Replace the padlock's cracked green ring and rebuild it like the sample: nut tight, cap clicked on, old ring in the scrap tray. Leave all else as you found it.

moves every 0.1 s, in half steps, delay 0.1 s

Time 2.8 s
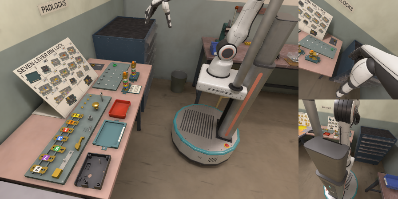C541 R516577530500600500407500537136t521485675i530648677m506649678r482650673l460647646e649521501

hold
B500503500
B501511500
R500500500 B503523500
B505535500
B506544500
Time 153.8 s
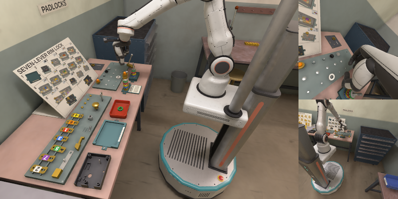C541 R448634491502600499461501592017t524540654i524593656m509562605r486557594l470555585e553519444

R419554523
R422554521
R428552520
R446546515
R467538509
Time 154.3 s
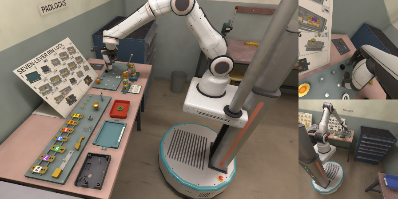C541 R428649497502600499461501592017t524540654i524593656m509562605r486557594l470555585e534534449

R487526504
R496518503
R500512500
hold
hold
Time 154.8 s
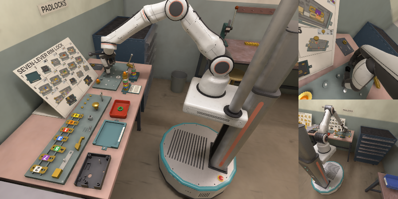C541 R426654497500600500461500592017t524540654i524593656m509562605r486557594l470555585e531537449

hold
R502498502
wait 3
Rt500505500i501495500
Rt500511500i501489500
Rt500511500i501489500
Rt500508500i500495500
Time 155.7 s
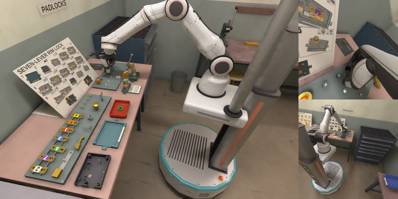C541 R426654497500600500461500592005t524548655i525586657m509562605r486557594l470555585e531537449

Rt500495499i500499499
Rt501497498i501497498m500500497r500500497l500501497
Rm500500495r500500496l501500496
Rt500503499i500495499r500500496l501501496
Ri500496499m500500495r500500496l501501496
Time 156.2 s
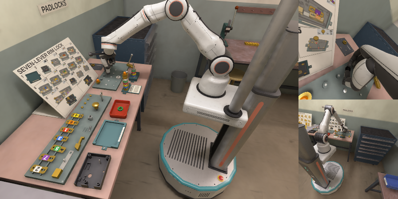C541 R426654497500600500461500592006t525545653i526583656m509562601r486557590l470556581e531537449

Rm500500496r500500496
Rm500500496r500501496l500501497
Rm500500496r500501497l500501497
R504494499m500501497r500501497
R504486499
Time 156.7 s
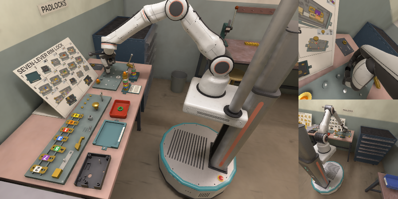C541 R426654497500600500461500592006t524545654i525583656m509562594r486558584l469558576e531537449

R510474496r499502499
R523466494t501504499i501495498m500500498r499502498l500501499
R543456489
R562448484m500501497r500501497l500501498
R576444481
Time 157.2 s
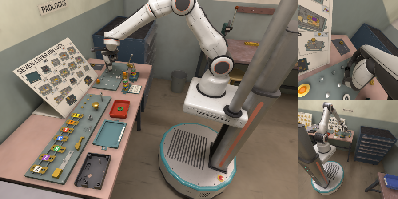C541 R434644495499600500461500592006t525545654i526583656m509563591r485560581l469559574e540528447

R582444481
R582444479
R584444478
R586446478
R588450478
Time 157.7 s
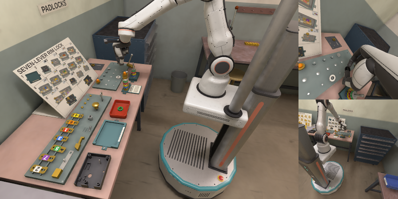C541 R457629489499600501461499592007t525545654i526583656m509564590r486560580l469559573e564514441

R586460478
R584472478
R568490483
R543508489
R519516495
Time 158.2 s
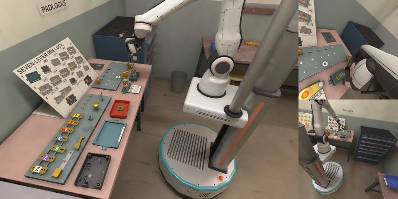C541 R475624484499600500461499592007t525545654i526583656m509564590r486560580l469559573e582509437

hold
hold
hold
hold
hold
hold
